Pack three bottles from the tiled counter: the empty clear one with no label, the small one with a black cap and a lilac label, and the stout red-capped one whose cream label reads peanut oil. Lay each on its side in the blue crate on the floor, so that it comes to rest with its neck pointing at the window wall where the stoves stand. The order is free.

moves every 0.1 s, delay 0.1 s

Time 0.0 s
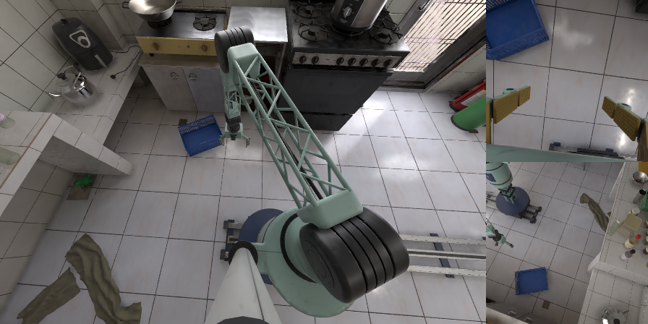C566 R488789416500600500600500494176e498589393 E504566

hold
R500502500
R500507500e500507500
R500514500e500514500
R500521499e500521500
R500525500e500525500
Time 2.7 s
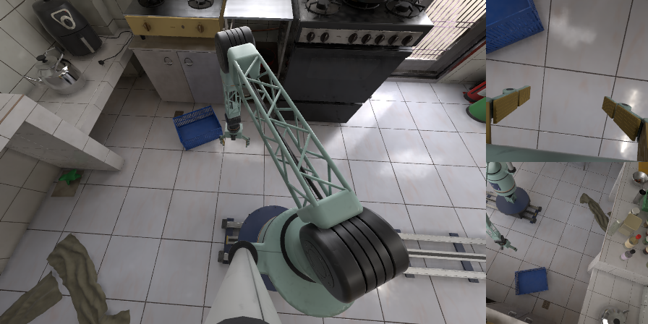C566 R488789417500600500600500494176e499589393 E504566

B500546500
R500501500 B500554500
B499557500
B499556500
B500552500
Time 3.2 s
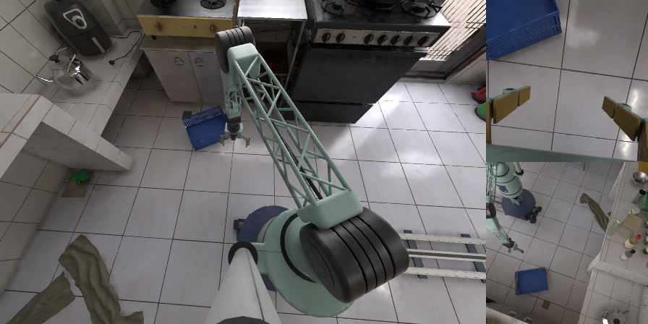C566 R488789416500600500600500494176e501589393 E504566

B500535500
hold
hold
hold
hold
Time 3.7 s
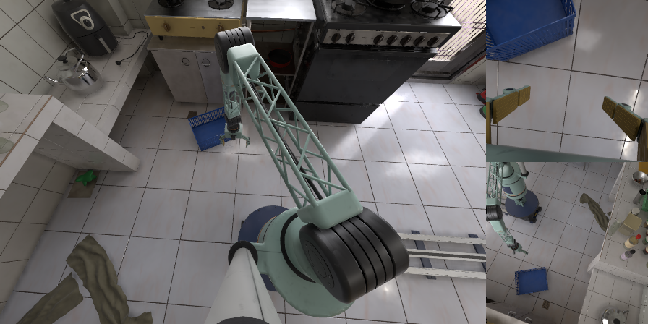C566 R488789416500600500600500494176e497589393 E504566

hold
hold
E511495
E536484
E570468
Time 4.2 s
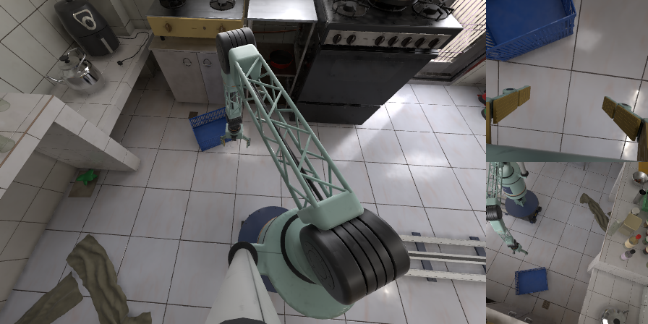C565 R496789417500600500599500490176e504590393 E506565

E603453
E627442
E636438
E630441
E608451
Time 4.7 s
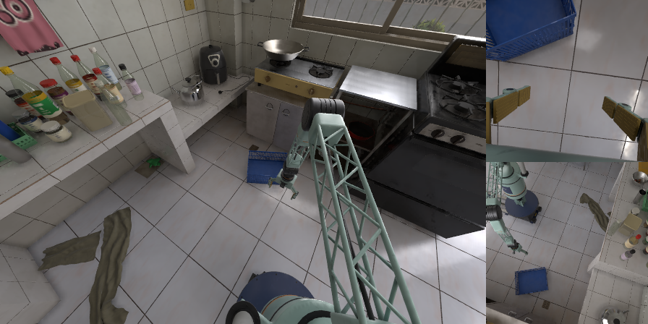C551 R591794392500600500580500440176e587594368 E537551

E574466
hold
hold
hold
hold
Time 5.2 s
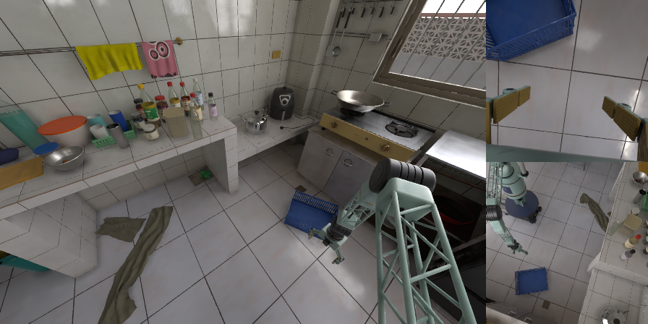C542 R638797355500600500557500418176e626597333 E556542

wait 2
R500500501500499500460
R501501505500495500460
R501502510500490500460
R502503515500484500460
R502503520500478500460
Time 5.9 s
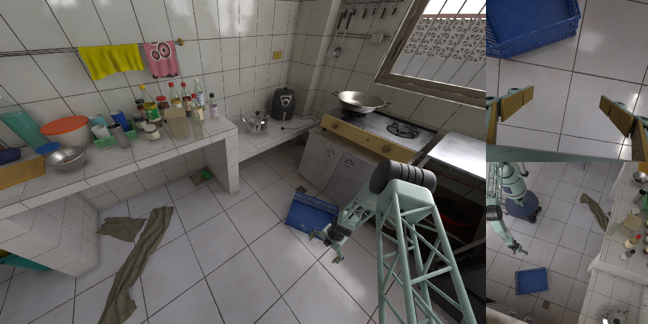C542 R639798357500600500563500422158e626598333 E556542

R503503526500474500460
R503504529501471499460
R503505529501470499460
R503505529501470500460
R504504530501470500469
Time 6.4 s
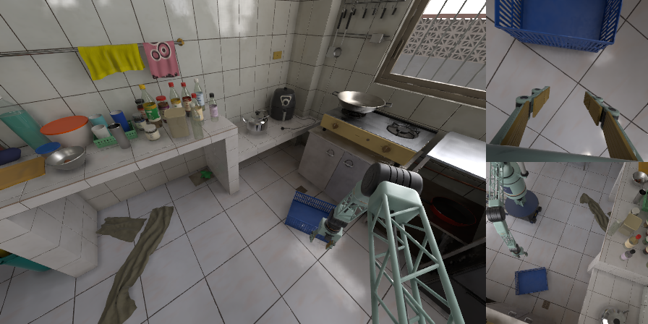C542 R640800369500600499591500459086e622604335 E556542

R504504530502470499500
R503505529502469499500
R503506529502469499500
R503505530502470499500
R503505529502470499500
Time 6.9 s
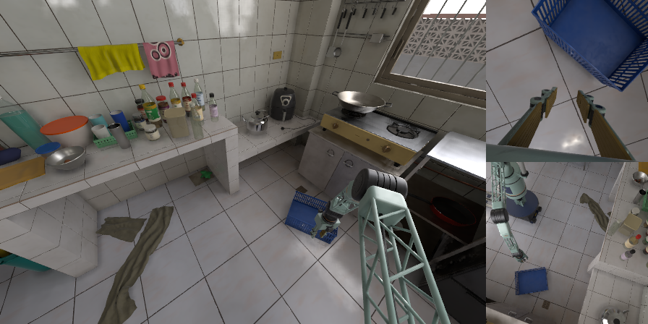C542 R642802385500600500599500514055e618612337 E556542

R504505530502470499500
R504505530502470498500
R503506529502470498500
R503504529503470498500
R503505527503473498500
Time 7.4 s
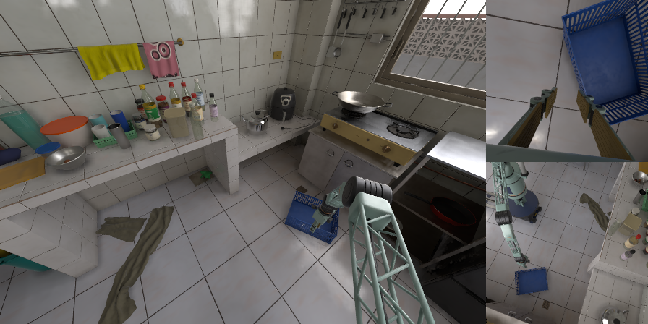C542 R644804400501600501577499564055e614623338 E556542

R503504524503477498500
R502503518502482499500
R502502512502487499500
R501501507
R500502502502498499500
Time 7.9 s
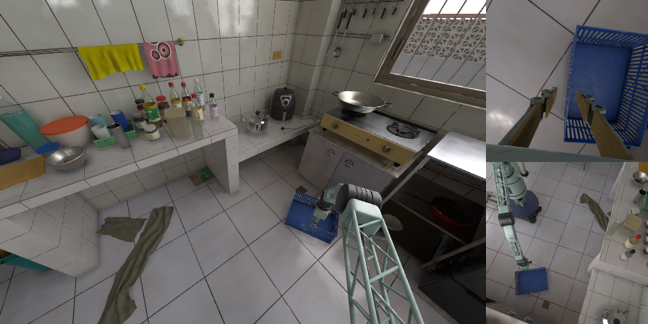C542 R645806411502600503546496588055e612632338 E556542

hold
hold
R503509500
R506519502
R508531502501499500500
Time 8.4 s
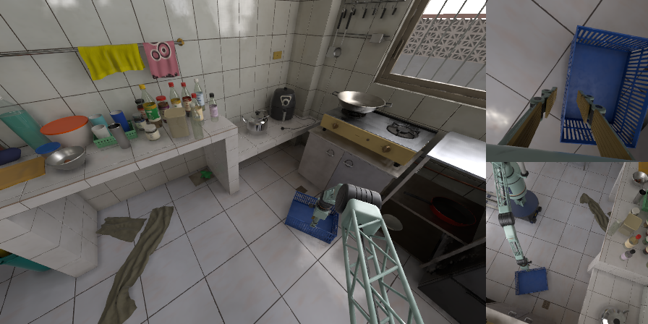C542 R646808412502600505545495589055e612638337 E556542

R509534504502499499500
R506533502
R502528501502500499483
R501521501
R500516500
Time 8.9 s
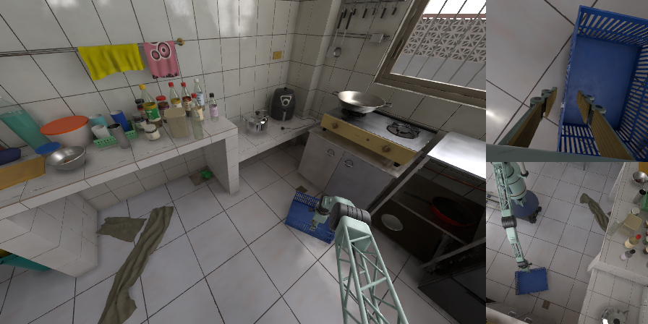C542 R649822413502600505544495590055e611657331 E556542

R500509501
hold
hold
R500500500500500500462
hold
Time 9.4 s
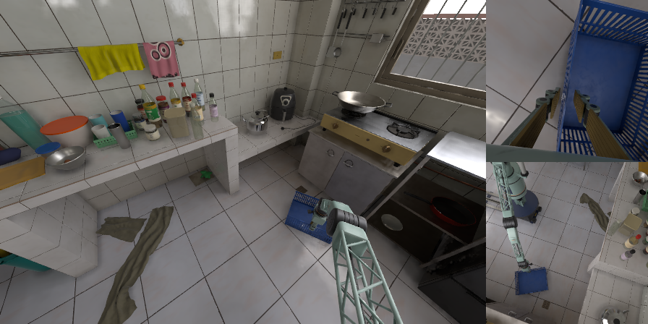C542 R649827413503600506544493590038e610662329 E556542

hold
hold
R500500500
hold
hold
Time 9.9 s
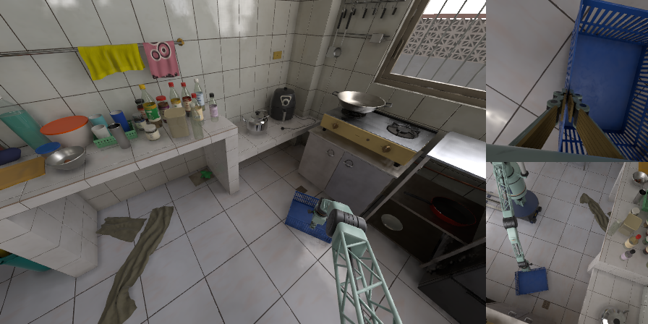C542 R648827413502600505544494590004e610663329 E556542

hold
hold
hold
R502500503
hold
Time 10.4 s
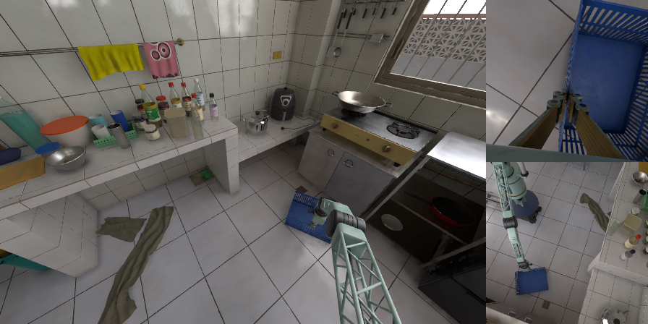C542 R648827413502600504544495590004e610664329 E556542

hold
hold
hold
R499500498
R496500493
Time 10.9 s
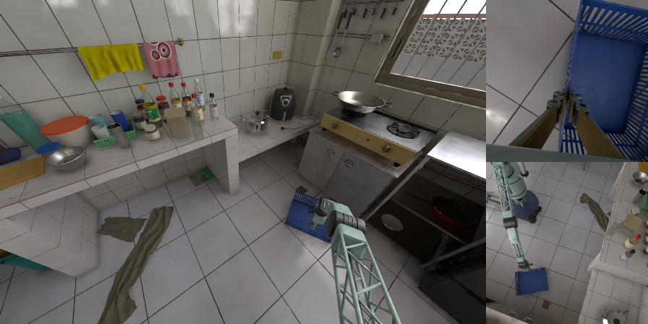C542 R649827413502600505544495590004e609665328 E556542

R493500485502500499500
R490500478
R486500471
R483500465
R481500461
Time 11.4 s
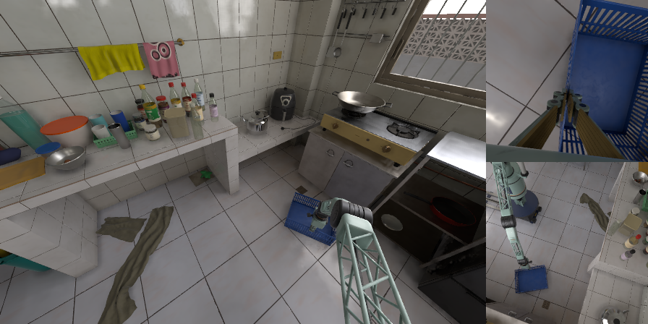C542 R645827405503600507544492590004e612649333 E556542

R481500460
R481500460
R482500461
R482500461
R482500462
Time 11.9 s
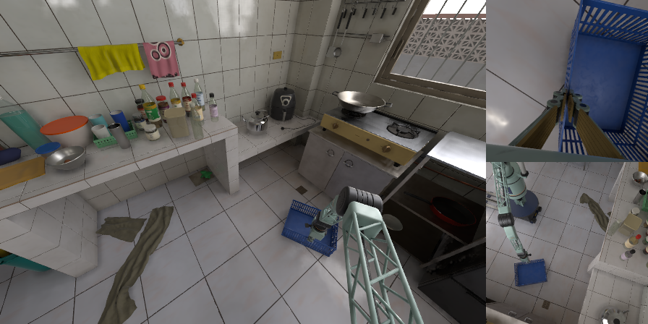C542 R635827384503600507544492590005e613634337 E556542

R481500462
R481500461
R482500463
R484499466
R486500471
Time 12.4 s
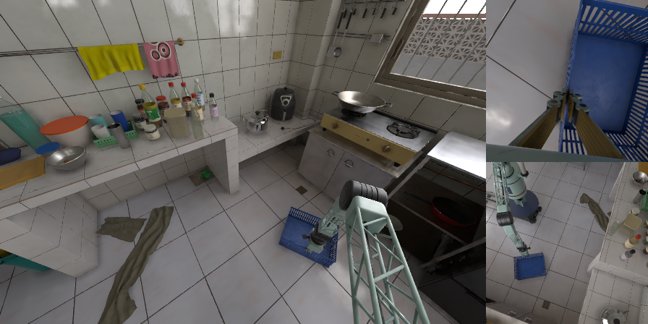C542 R626827364503600507544492590005e614627338 E556542

R489499476
R492499482
R495499488
R498499495
hold
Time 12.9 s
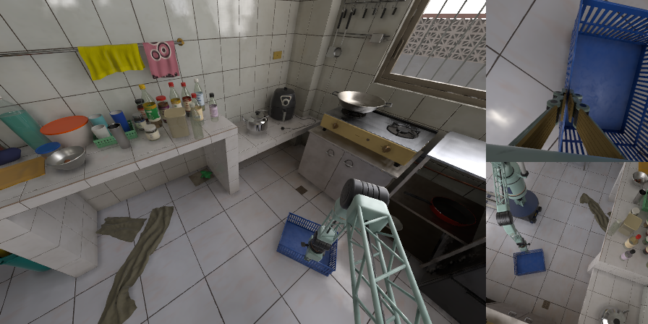C542 R621827353503600505544494590004e614625338 E556542

R500499500
hold
hold
hold
R500499500
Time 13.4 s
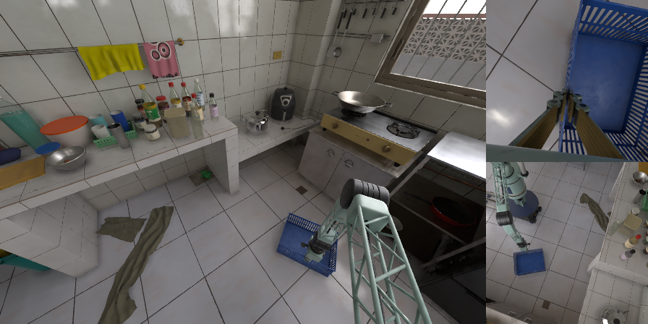C542 R620827352502600505544495590004e614625338 E556542

R499498499
hold
hold
hold
R500499501502500499539
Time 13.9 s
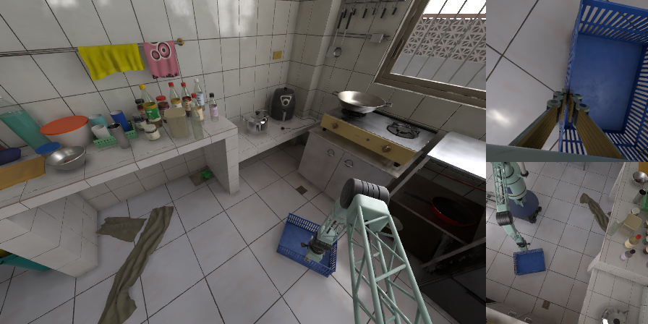C542 R620827352502600505544495590004e614625338 E556542

hold
R500499500
hold
hold
hold
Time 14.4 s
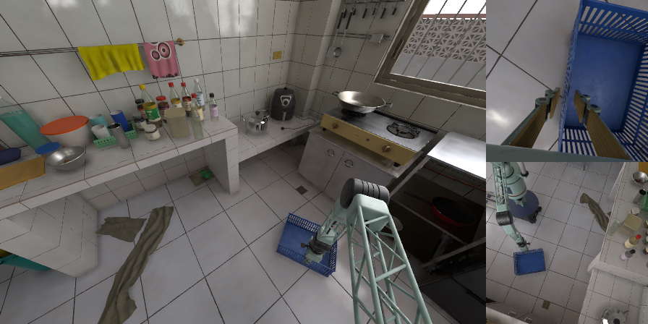C542 R620827352503600506544493590045e614625338 E556542

R500495500
R500485500
R500472500500500500540
R500461499499500500540
R500452500499500500540
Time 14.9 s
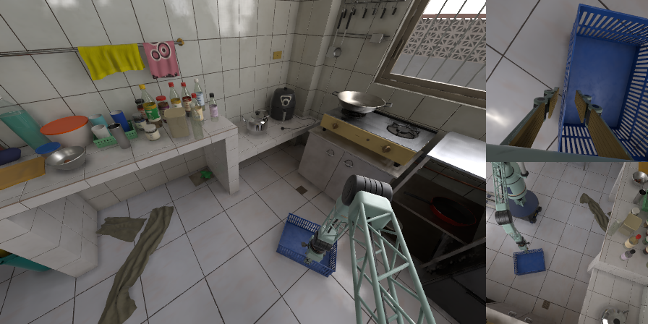C542 R620821352503600507544492590045e614619339 E556542

R500446501499500501537
R500448500499500501500
R500455500
R500470500
R500486500
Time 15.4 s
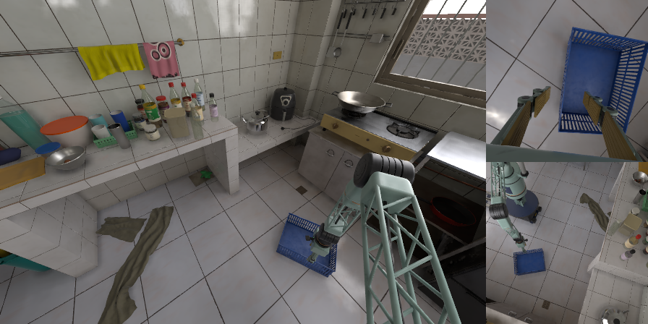C542 R620793352504600508544492589089e614590339 E556542

hold
hold
hold
hold
hold
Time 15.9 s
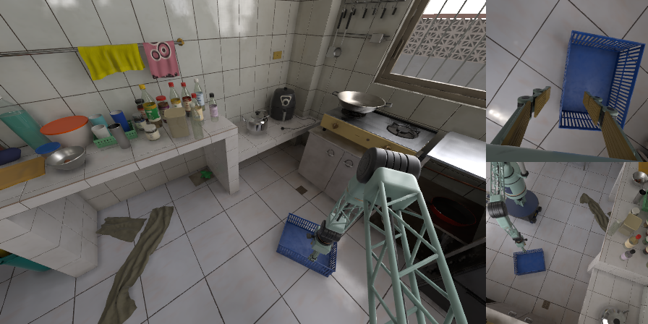C542 R620792352503600506544493590089e614590339 E556542

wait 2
B500500502
B500500508
B500500518
B500500529
B501500538
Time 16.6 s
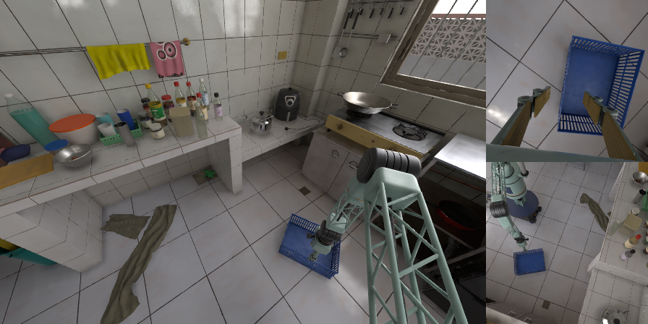C542 R620792352503600506544493590089e616590338 E556542

B501500547
B500500555
B499500563
B500500569
B500500574
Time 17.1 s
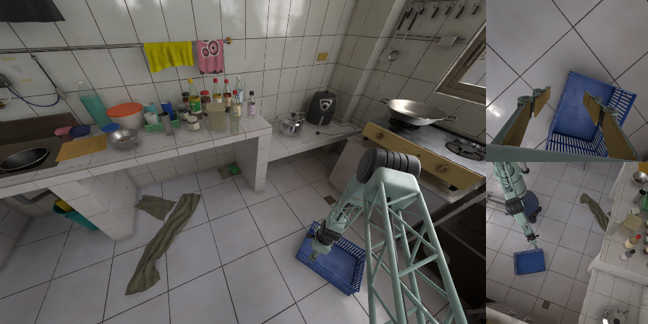C542 R620792352503600506544493590089e614590339 E556542

B500500579
B500500582
B500500584
B500500585
B500500585
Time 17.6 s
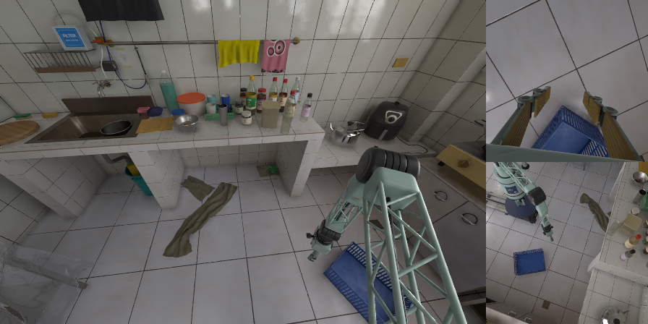C542 R620792352503600506544493590089e618590337 E556542

B500500584
B500500581
B500500576
B500500571
B500500566
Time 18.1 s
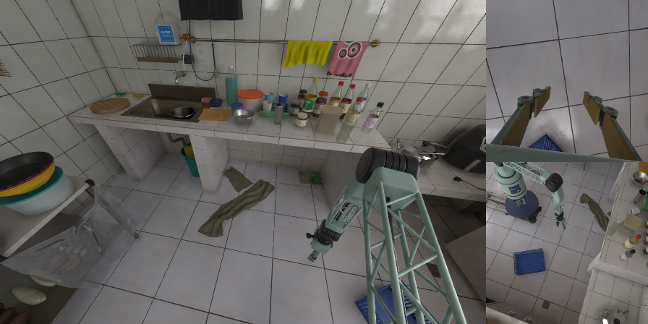C542 R620792352503600506544493590089e614590339 E556542

B500500559
B500500551
B500500543
B500500534
B500500524
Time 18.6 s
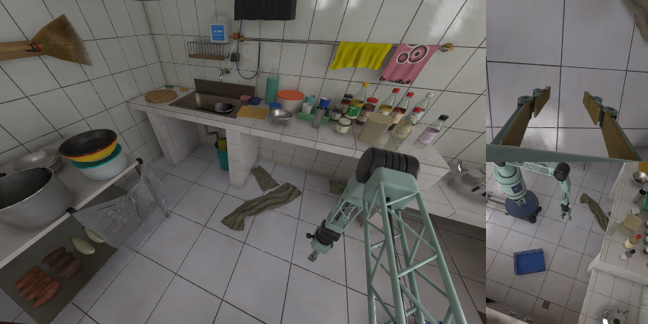C542 R620792352503600506544493590089e616590338 E556542

B500500513
hold
hold
R500500500500500500500 B500500500
E488501
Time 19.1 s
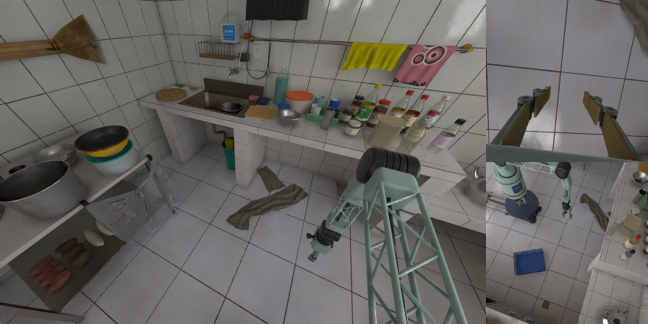C542 R620792352503600506544493590089e614590339 E556542

E463501
E429502
E395503
E370505
E356505
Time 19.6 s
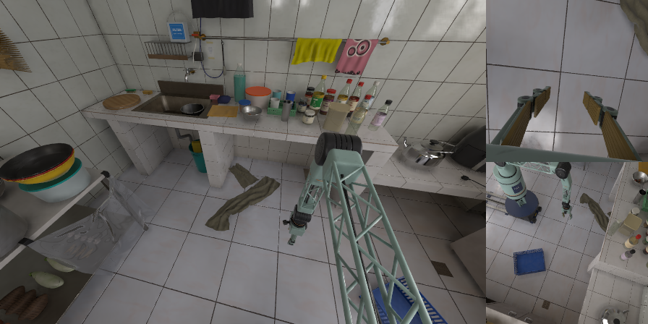C542 R579792380501600507516493598089e577590366 E539542

E357505
E371504
E398503
E435502
hold
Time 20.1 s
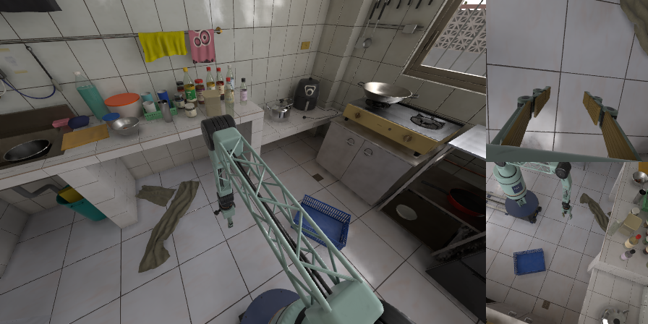C544 R468791393497600506451493587089e475589380 E500544

hold
hold
hold
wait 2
R500489501500500500488
R499477503
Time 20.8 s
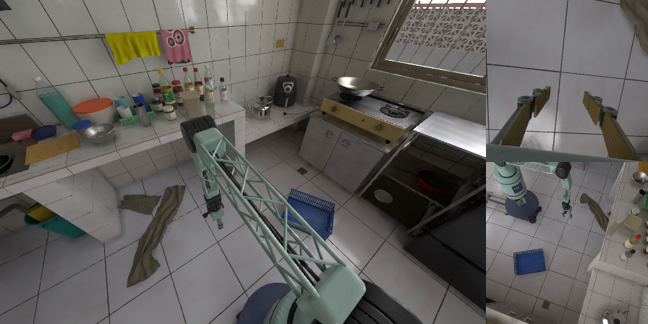C544 R456791390496600506445493583089e464589378 E496544

R497462508501502501500
R496455512501504501500
R492448521501508502500
R489448531501511502500
R487451540502513503500
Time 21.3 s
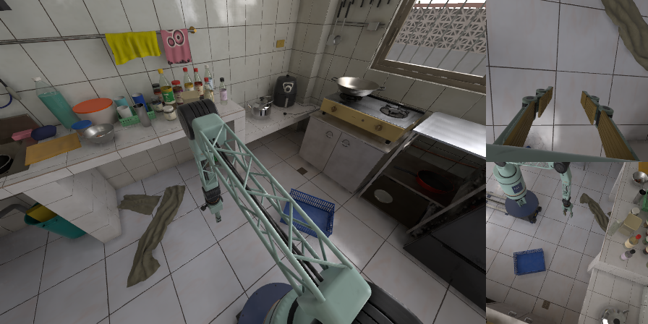C544 R454772395494599509450489586077e467570376 E496544

R486454545503515504500
R486456548504516505500
R487456548504517506500
R488455547504517506500
R489454546504516506500
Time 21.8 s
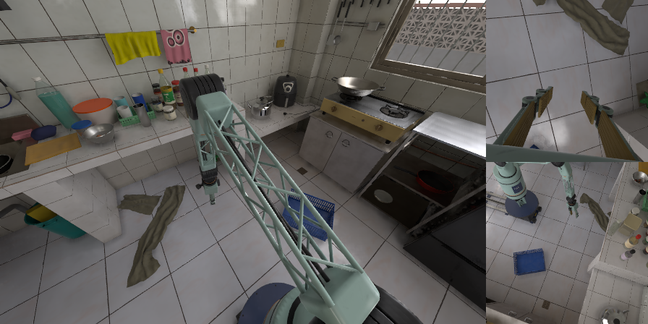C544 R447747418490598516476482595077e474551375 E496544

R491452546504515506500
R492451544504515506500
R493450544504516506500
R495449542504516507500
R497448541504515507500
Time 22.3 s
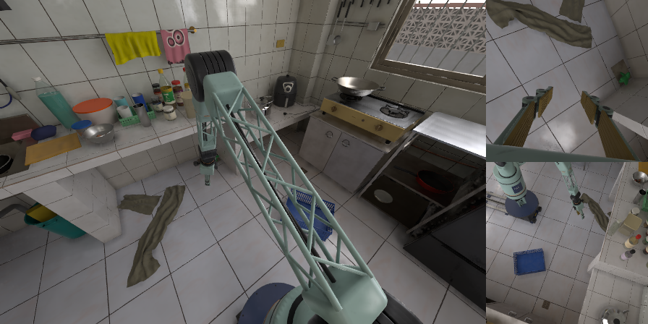C544 R442722441485596525506476597077e482536373 E496544

R498447540504515507500
R498447538504515507500
R500446537504515508500
R502444536504514508500
R503444535503514508500
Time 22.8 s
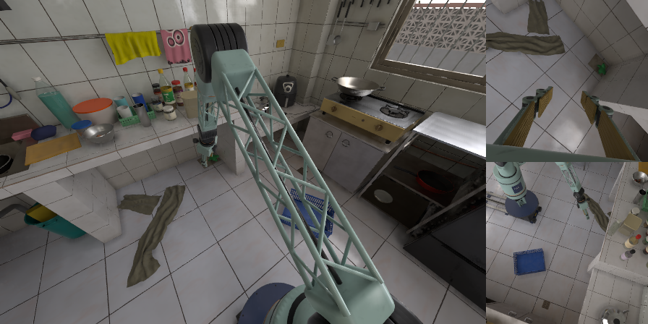C544 R441694461481592535536474590077e490522370 E496544

R503443533503514508500
R504443532503514508500
R505441530504513508500
R506441529504513508500
R508440527503513509500
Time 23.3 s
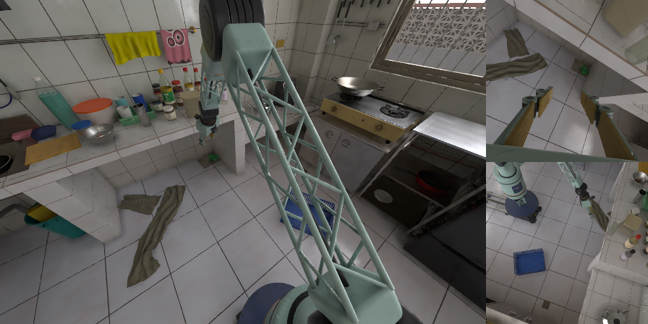C544 R443664478478587544561477576077e499509364 E496544

R509440527503513509500
R510439525503513509500
R510440523503513509500
R511439523503513509500
R511439523503513509500
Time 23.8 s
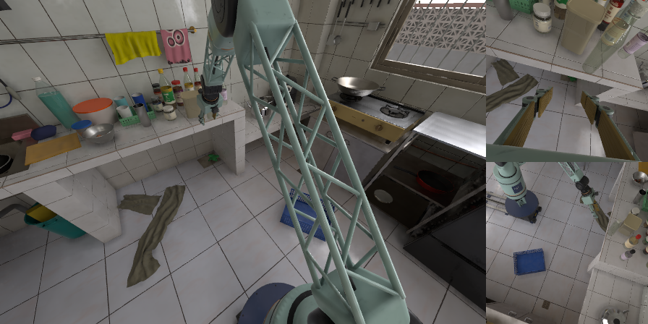C544 R448630493476581553581487557077e509495357 E496544

R509440527503512509500
R507445531503511509500
R501457537502509507500
R496470539502507505500
R492486535502504503500
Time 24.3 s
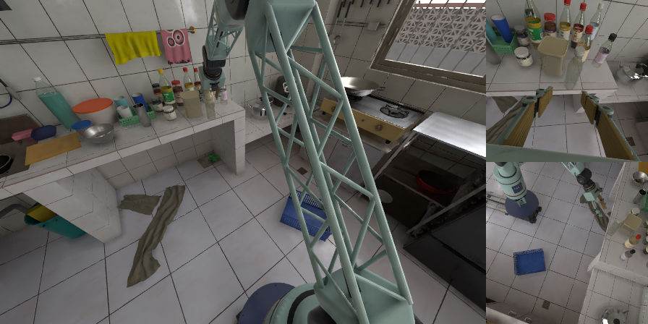C544 R451602508475576560592499540077e512494357 E496544

R493496527
R495501515
hold
R499500500
hold
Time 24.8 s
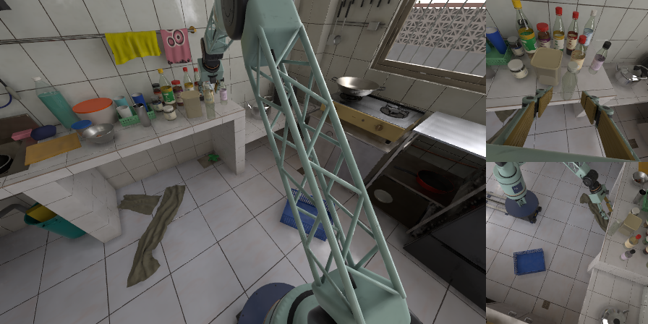C544 R448600518476575561593500537077e511500362 E496544

hold
hold
hold
hold
hold
R497500510
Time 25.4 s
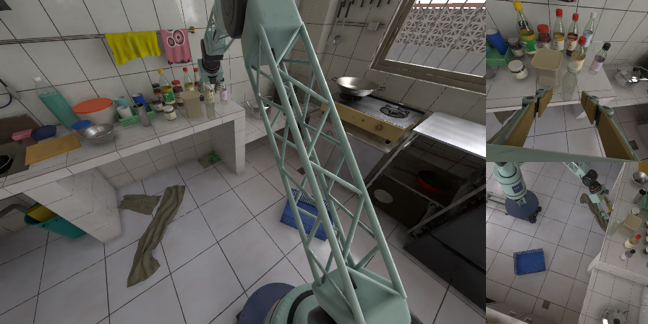C544 R448600518475575562593500537077e511499361 E496544

R494500521
R491503532500501500500
R489502536
R488502536
R490503532502500501483
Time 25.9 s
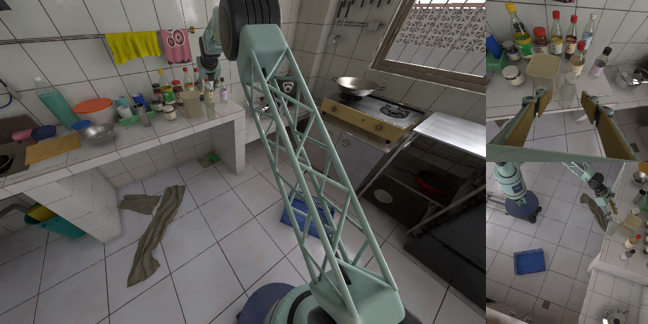C544 R444600531476576561593500537077e508511370 E496544

R492503526
R493503520
R494503515
R495502512
R498501508
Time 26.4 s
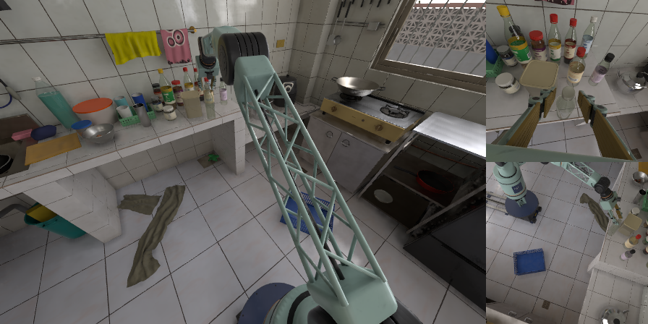C544 R440601542476575561593500537060e504529380 E496544

R499500503
hold
R500501500500500500460
R500501500500500500500
R500500500
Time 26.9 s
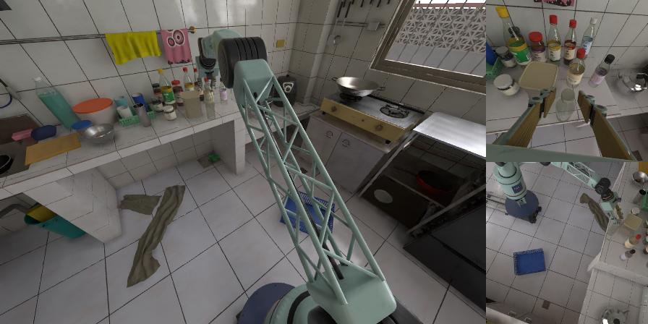C544 R440601543476574562593500537060e504531381 E496544

hold
hold
hold
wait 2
R503491498500501501500
R509482497501503502500
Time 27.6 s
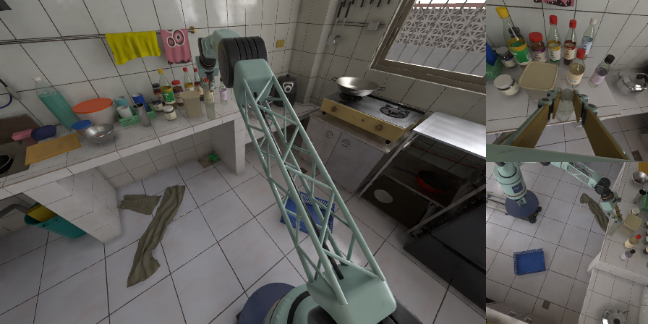C544 R440601543475574562593500536032e504530380 E496544

R523478500502509505500
R537485506503514508500
R547494512505517512500
R552497511506518514500
R555500510506519516500
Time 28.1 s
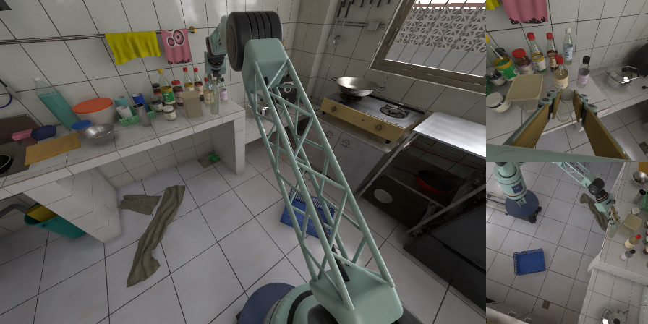C544 R456594546479567572598513517032e510519376 E496544

R556503509506518516500
R552505508505515515500
R547507508504512515500
R547510509504511515500
R551513510505511517500
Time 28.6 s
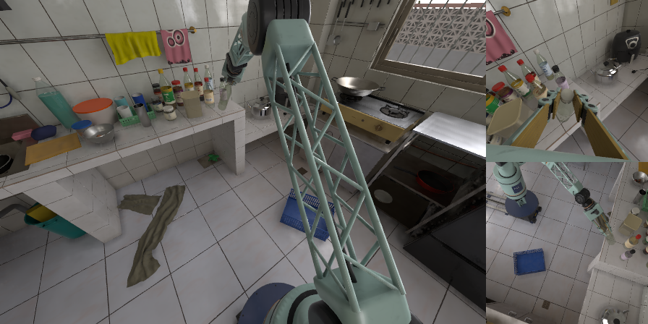C544 R483596550482554582591541493032e524509374 E496544

R553515510505510519500
R551518510504508519500
R547521510504506519500
R548523513504506521500
R548526514504505522500
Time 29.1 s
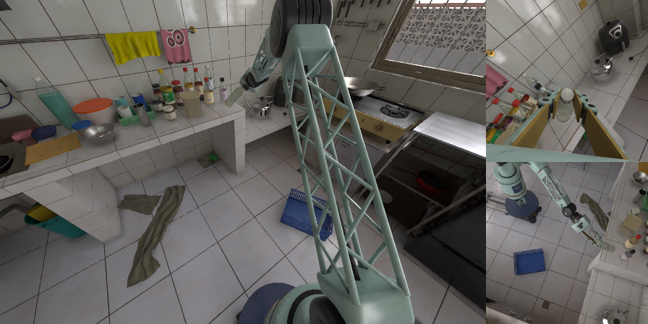C544 R509606556479541589570569484032e538512378 E496544

R548530517504504522500
R546533518505503522500
R543535520505501523500
R540535522505500522500
R533535526506499520500
